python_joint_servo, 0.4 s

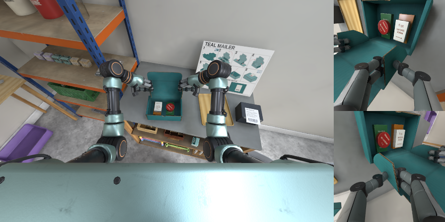R joints 22 -6 103 27 -104 -74, 563 -86 174, 28 52 -81, -3 84 54, 0, tips 0 -10 143, 12 6 143, -12 8 145. L joints 23 -3 103 30 -104 -74, 564 99 174, 27 -53 -80, 3 84 -54, 4, tips 0 16 145, 12 -6 146, -12 -3 145. Torso joints 703. Base. Head 0 60. Camera 123 0 687, 50 0 -87, 0 -100 0
right.servo_j([0.386, -0.104, 1.798, 0.463, -1.818, -1.293])
right.gripper.move(0.000)
right.move_thumb(0.000, -0.010, 0.143)
right.move_index(0.012, 0.006, 0.143)
right.move_middle(-0.012, 0.008, 0.145)
left.servo_j([0.393, -0.053, 1.791, 0.521, -1.818, -1.284])
left.gripper.move(0.004)
left.move_thumb(0.000, 0.016, 0.145)
left.move_index(0.012, -0.006, 0.146)
left.move_middle(-0.012, -0.003, 0.145)
torso.move(0.703)
base.move(0.000, 0.000, 0.000)
head.move(0.001, 1.047)

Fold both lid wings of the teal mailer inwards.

right.servo_j([0.102, -0.092, 2.027, 0.532, -1.529, -1.491])
right.move_thumb(0.000, 0.006, 0.135)
right.move_index(0.012, -0.003, 0.139)
right.move_middle(-0.012, -0.004, 0.139)
left.servo_j([0.104, 0.008, 2.007, 0.649, -1.488, -1.461])
left.gripper.move(0.000)
left.move_thumb(0.000, 0.007, 0.142)
left.move_index(0.012, 0.000, 0.143)
left.move_middle(-0.012, 0.000, 0.143)
